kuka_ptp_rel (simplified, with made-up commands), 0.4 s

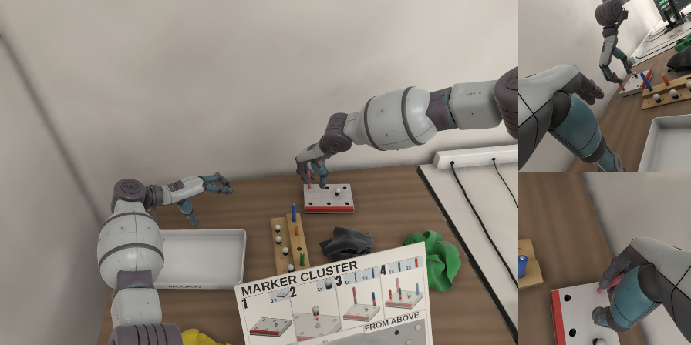R joints 102 23 -121 68 79 -34 24, 863 -100 87, -6 -19 -98, 85 51 -15, 34, tips 22 31 153, 30 86 155, 6 84 154. L joints 55 26 -16 54 96 -77 -83, 824 250 121, 16 -47 -87, -27 83 -49, 119, tips 21 14 152, 30 -130 154, 6 -130 154. Torso joints 531. Base. Camera 28 240 931, 73 -14 -66, -24 -97 -6

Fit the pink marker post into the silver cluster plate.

R: PTP_REL {A1 -0.48, A2 0.09, A3 0.38, A4 -1.01, A5 0.84, A6 0.14, A7 -1.56}
R: GRIP(33.0)
R: SET_middle({middle_x 0.7, middle_y 1.4, middle_z 0.1})
L: PTP_REL {A1 0.04, A2 -0.03, A3 -0.02, A4 -0.07, A5 -0.02, A6 0.00, A7 -0.01}
